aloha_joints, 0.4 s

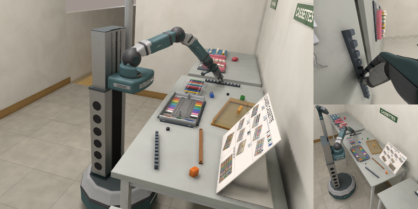R joints -54 62 68 -2 -55, 530 622 23, 64 5 -76, -9 100 0, 2, tips 15 35 125, 16 61 125, 6 44 74. Torso joints 616. Base. Camera 765 -1370 656, -33 85 -41, 92 39 7
[-0.948, 1.074, 1.183, -0.028, -0.952, 0.02, 0.015, 0.035, 0.125, 0.016, 0.061, 0.125, 0.006, 0.044, 0.074, 0.616, 0.000, 0.000, 0.000]

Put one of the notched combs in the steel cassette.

[-0.947, 1.067, 1.185, -0.022, -0.952, 0.00, 0.016, 0.040, 0.124, 0.016, 0.055, 0.124, 0.006, 0.044, 0.070, 0.616, 0.000, 0.000, 0.000]
